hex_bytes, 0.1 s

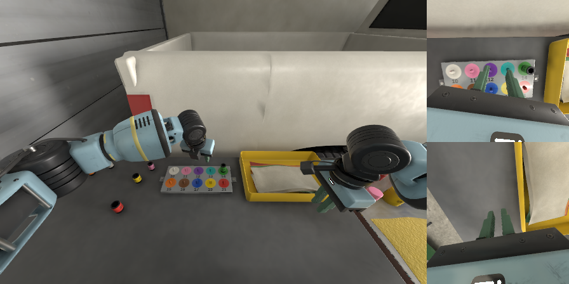R 295 387 192, 0 100 -1, 0 1 100, 15. L -47 424 403, 8 95 30, 97 0 -25, 36. Base. Head 0 40. Camera 514, 0 64 77, 100 0 0

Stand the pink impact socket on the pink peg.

800800800800800800DBF7DD6E67F081C8027A3AC2800800800800800
